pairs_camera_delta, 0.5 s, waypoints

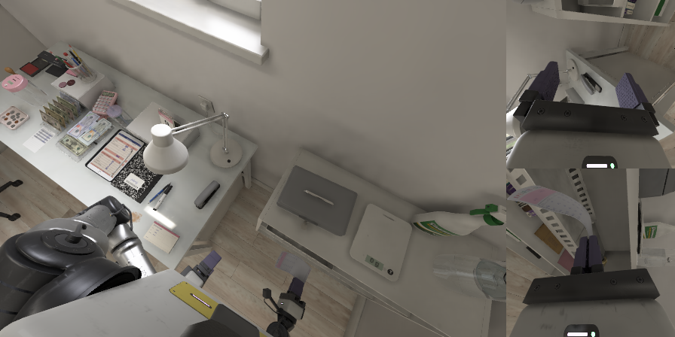R 166 426 689, 50 -63 59, 32 -50 -80, 2. L -141 320 626, 52 -38 76, -37 71 61, 94. Base. Camera 1634, 0 -36 -93

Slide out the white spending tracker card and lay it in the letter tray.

R: position x=+92 y=-94 z=+130 rotation rx=-11.0 ry=-3.8 rz=-0.7 grip=-2 | L: position x=+0 y=+0 z=+0 | base forward=+0 left=+0 turn_left=+0.0
